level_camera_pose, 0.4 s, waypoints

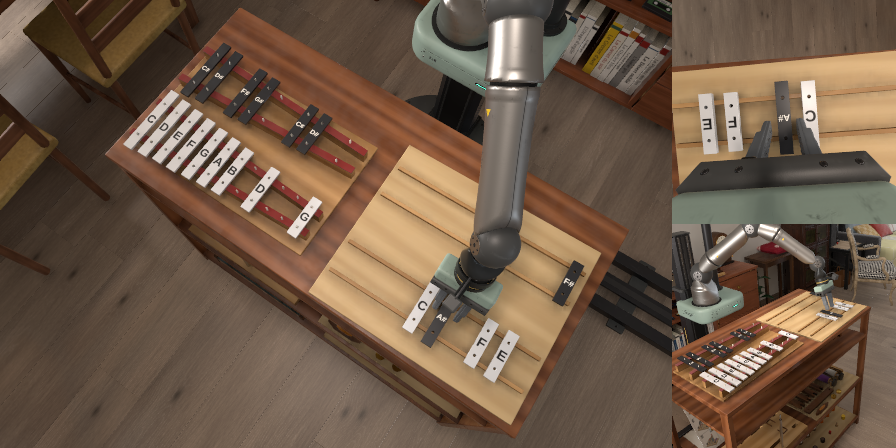R 189 1023 188, -19 94 -29, -83 0 55, 35. Base. Camera 1942, -2 94 33, 100 2 0
R547756297481594471417500555035 B500500500

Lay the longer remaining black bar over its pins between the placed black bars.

R546764295481594472417500555035
